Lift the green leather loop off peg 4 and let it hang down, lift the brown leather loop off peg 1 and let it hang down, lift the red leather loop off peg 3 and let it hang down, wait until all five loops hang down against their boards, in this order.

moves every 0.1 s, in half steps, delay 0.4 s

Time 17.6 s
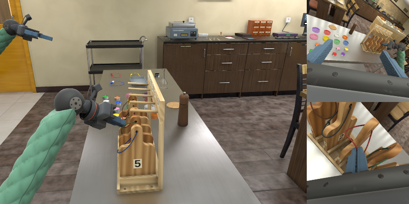C522 R474602446567557547574447458001e380652343 L352545592594520472478471407110e206616597

hold
hold
hold
hold
hold
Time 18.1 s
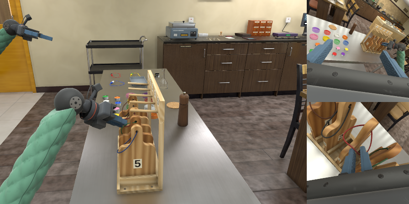C522 R474602446568557547574447458012e380652343 L352545592594520472478471407110e206616597

hold
hold
hold
hold
hold
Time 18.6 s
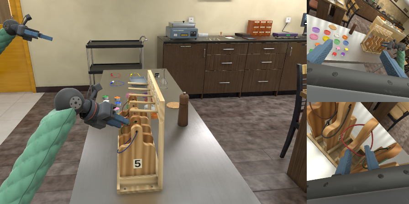C522 R474602446568557547574447458030e380652343 L352545592594520472478471407110e206616597

hold
hold
hold
hold
hold
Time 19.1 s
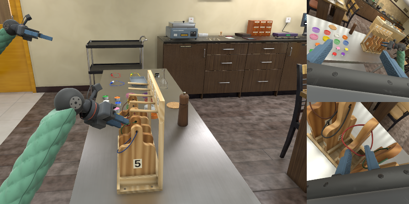C522 R474602446568557547574447458030e380652343 L352545592594520472478471407110e206616597

hold
hold
hold
hold
hold
